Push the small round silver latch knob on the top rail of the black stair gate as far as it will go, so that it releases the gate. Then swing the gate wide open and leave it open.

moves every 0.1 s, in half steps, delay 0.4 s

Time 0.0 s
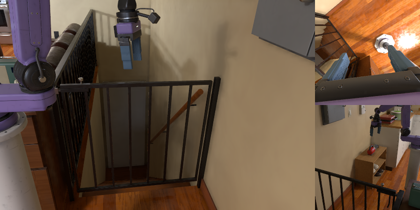C528 R481566441510599495480497402094e430486400

hold
R494504508502494500500
R483508521502486498495
R473512535504478496500
R464516545506470496500
R462520551506466496500
R460520553506466496496
R460518551508466496500
R460518551508466494497
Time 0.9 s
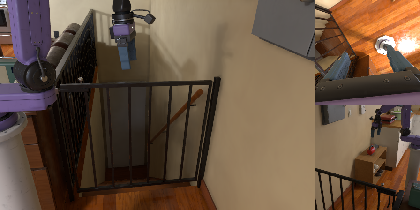C528 R476568448513599500496500400089e428486401

R460520551506466494500
R458520553506466496500
R458518551508466496500
R458518551508466496496
R460518551506466496500
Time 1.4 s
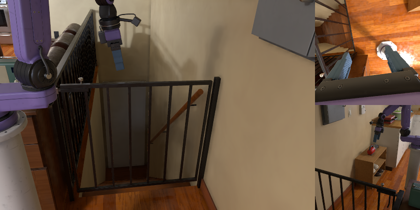C528 R464575464516598512532506405082e427486405

R458518553506466496497
R458518551508466496500
R458520551508466496500
R458520551508466496500
R458518553508466496496
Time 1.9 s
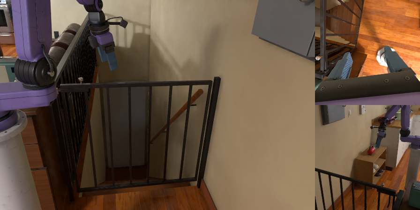C528 R453579477515596522559509420075e426486412

R458518551506466494500
R456518550506466494500
R458518551508466496500
R458518551508466496495
R464514543506472496500
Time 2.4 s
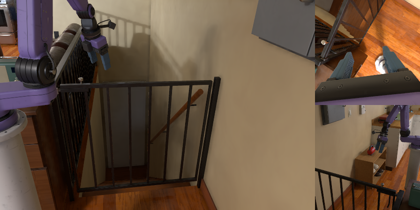C528 R441585491510594532582511444071e425488422

R473510531504480498500
R479508523504484498500
R483508521504486498500e504514510
R483508521504486498500e508526500
R487506518502488498497e508534490
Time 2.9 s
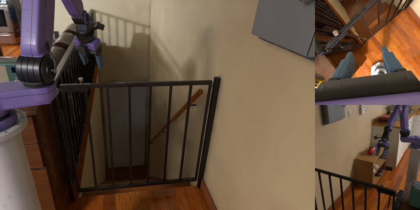C528 R431589503503592539595510470066e424491431

R489504514502492498500e505538484
R488504508502494500500e497536482
R488502504e494524488
R492500504500498500500
R496500504500498498500
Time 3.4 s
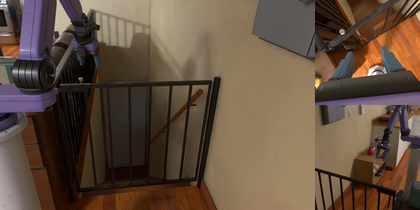C528 R427591509500591542598508482066e425499431

hold
hold
hold
hold
R483512515502500500493
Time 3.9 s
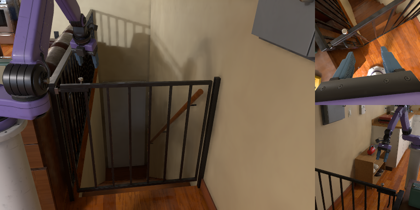C528 R425591510500591542598508484063e424502430

R463526535502500498500e482508545
R446538550500500494500e472516565
R438542560502500494500
R436546566502500494500
R436546564502500494500
R446538554502500494500
R461528541502500494500
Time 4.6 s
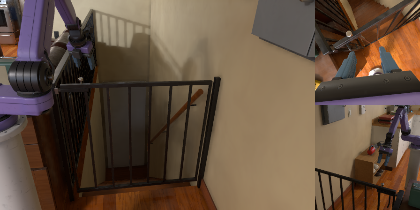C528 R416598518502590543599505484056e419507442

R477514521
R492504506502500500500
R500500500
hold
R502504502
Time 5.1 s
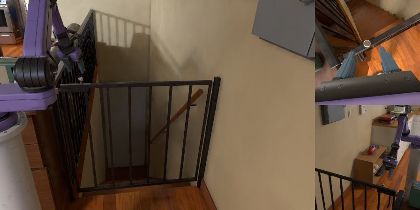C528 R402608533507589544599500484056e410517454

R508522510
R511540520
R513550526e503546530
R513552528e503550530
R509544522500502500500
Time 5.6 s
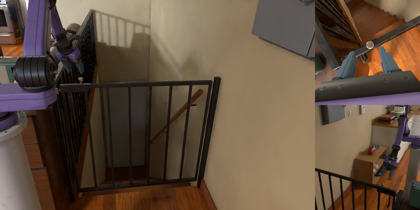C528 R402609534507589545599501484056e410519456

R503530514
R502514508
hold
hold
R500500498500500500460
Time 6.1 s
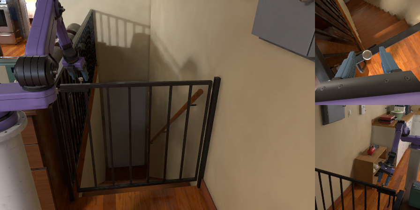C528 R405622540507589545599500483056e410530463

R500500498500500500460
R500500500500500500460
hold
R500500500500500500460
R502500500500500498477
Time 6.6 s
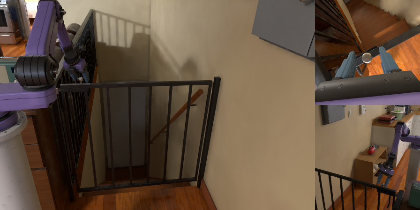C528 R405623541507589545599501483056e410530463

R502500500
hold
hold
hold
hold
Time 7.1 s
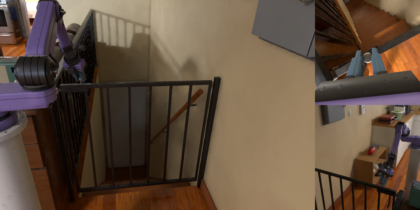C528 R405623541507589545599500483023e410530463

R514500503
R526500503
R532500505
R530500505
R522500503
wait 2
R522500489500500498500
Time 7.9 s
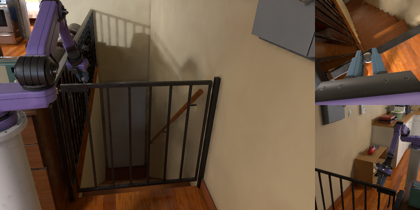C528 R409623541507589545599501484023e413530464

R525500471500496498500
R530500449500494498500
R532500433500492498500
R527500423498490498500
R515500424498492496500
R500500440500494496500
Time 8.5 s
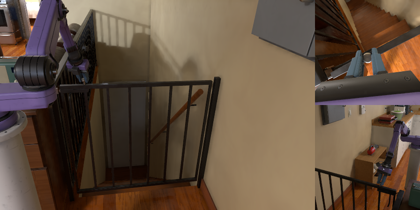C528 R409623537505589545599501487023e414526460

R492500458500496498533
R493500478
hold
hold
hold
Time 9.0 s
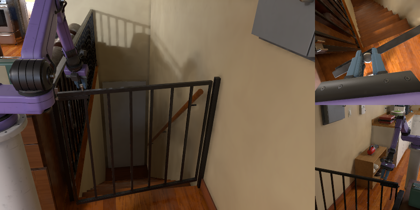C528 R411623518501589546600501497023e416520449

hold
hold
hold
R501494524500504500500
R504488550500510500500
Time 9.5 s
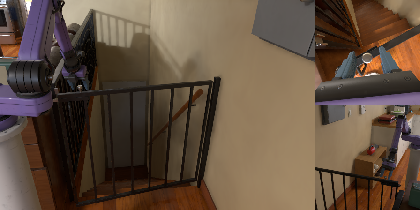C528 R411623516501589545600500497056e416520448

R514490557502518500500
R524496551502526498460
R535506537502530498460
R541514526504534498460
R545516518504536498460
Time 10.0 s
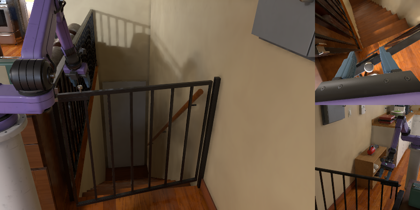C528 R412621525505589546599500489056e415521453

R545516518502534500484
R545516518502534500500
R545518516502536498500
R550522508502534498500
R554524500502532498500
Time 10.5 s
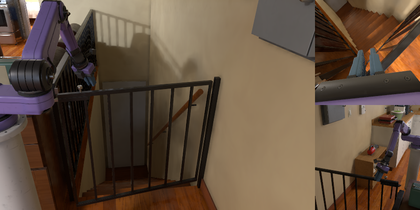C528 R423625532520588543591500458016e417531456

R554522492502528498500
R549518484502522500500
R535510473502514500500e514494495
R521504461500508500500e508476490
R520502443498510500500e509468484
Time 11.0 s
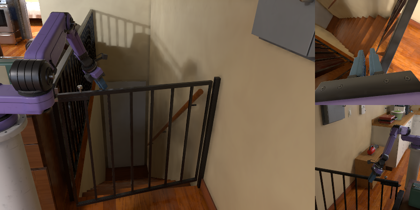C528 R438631534534587536573500432000e421540460

R527502429498514502500e511462478
R531502417498516502500e515460475
R537500407496520502500e517458473
R544500402498522502500e521460471
R550500402498524502500e525464471
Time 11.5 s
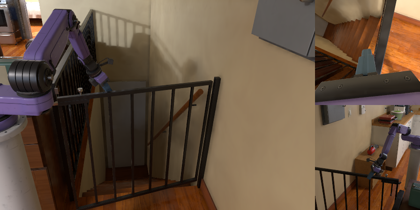C528 R445632521538587532564501423000e424533456

R554500404498526502500e529470475
R555500408498528502500e533474477
R559500408498528502500e537478479
R561500414500528500500e541480479
R565502418500526500500e545486482
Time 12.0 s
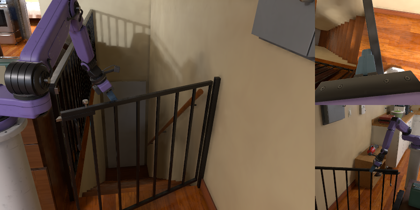C528 R458632495542588522546500411000e430523448

R567502422500526500500e549488482
R571500425498526500500e553490482
R573500429498524500500e555492482
R577500431500522498500e559494480
R578500433500520498500e559498478
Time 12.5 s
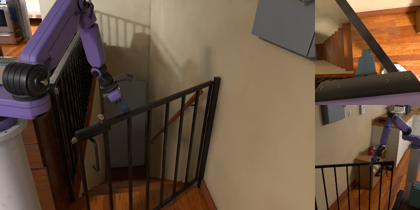C528 R475632471545589511522501402000e442518442

R582500435498520498500e561500476
R586500437498518496500e563502474
R590500441500516496500e561504470
R594500445500514496500
R596500447500510496500
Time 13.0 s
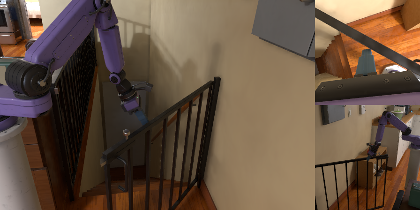C528 R497632452547588501501500400000e459517435

R598500452498508496500
R600500456498508496500
R599500462500506496500
R599498468500502494500
R597498472
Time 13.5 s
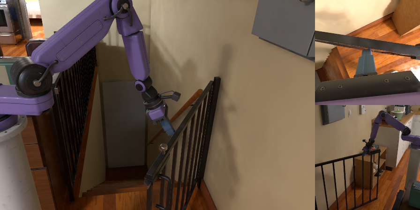C528 R523632437549587495490500401000e475520425

R595498477498498494500
R589500481498496490500
R581500485498496488500
R574500489498496488500
R568500494498494488500
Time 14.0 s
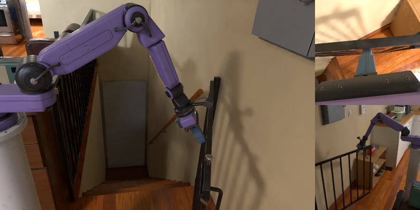C528 R551632427553585493488500401000e485528418

R560498498500494490500
R552498500500496492500
R546500498498496492500
R538500499498496492500
R530500499500498494500
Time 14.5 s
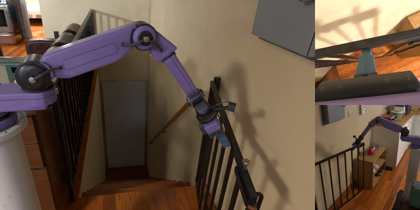C528 R570632424561579495492500400000e491538414

R522500501500500494500
R516500499
R508500500500498498500
hold
hold
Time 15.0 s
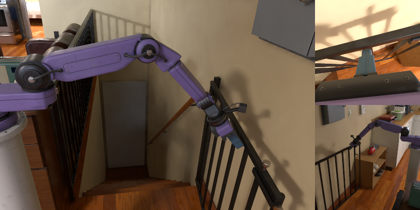C528 R580633424566575496494500400000e493546413

hold
R482492501500502502540
R460484499502506504540
R440472492502508508540
R426460485502512512540
